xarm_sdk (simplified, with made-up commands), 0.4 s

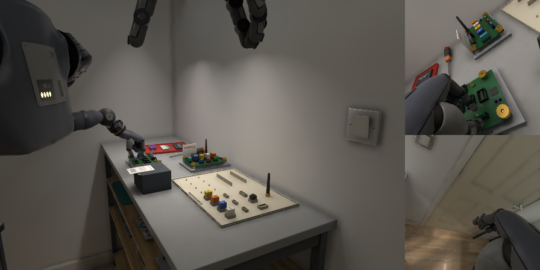R 400 -270 454, 0 0 -100, 100 0 0, 96, tips 15 -12 123, 21 106 124, 4 106 125, -13 107 122, -28 104 102. L 176 607 58, 5 4 -100, -87 -48 -6, 5, tips 15 -33 125, 16 -61 126, 6 -43 74, -10 -40 66, -21 -39 59. Base. Camera 390 -574 414, 6 97 -21, 100 -6 0
right.set_servo_cartesian([399.7, -269.7, 453.7, -180.0, 0.0, 90.0])
right.set_gripper_position(850)
right.move_thumb(15.0, -12.1, 123.1)
right.move_index(21.1, 105.6, 124.2)
right.move_middle(4.0, 106.3, 125.3)
right.move_ring(-12.5, 106.7, 121.6)
right.move_little(-28.1, 104.4, 102.2)
left.set_servo_cartesian([176.2, 606.8, 57.6, -176.7, 0.5, -61.0])
left.set_gripper_position(40)
left.move_thumb(15.1, -32.6, 124.6)
left.move_index(15.8, -60.7, 125.5)
left.move_middle(5.8, -43.5, 73.8)
left.move_ring(-9.9, -39.9, 65.8)
left.move_little(-21.1, -39.4, 59.4)
base.move(0.0, 0.0, 0.0)

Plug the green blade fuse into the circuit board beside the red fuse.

right.set_servo_cartesian([399.7, -269.7, 453.6, -180.0, 0.0, 90.0])
left.set_servo_cartesian([177.4, 607.9, 63.9, -178.9, 0.3, -59.2])
left.set_gripper_position(39)
left.move_thumb(15.3, -32.4, 124.5)
left.move_index(15.6, -61.2, 125.5)
left.move_middle(5.7, -43.5, 74.0)
left.move_ring(-10.0, -39.8, 65.7)
left.move_little(-21.6, -39.5, 59.4)
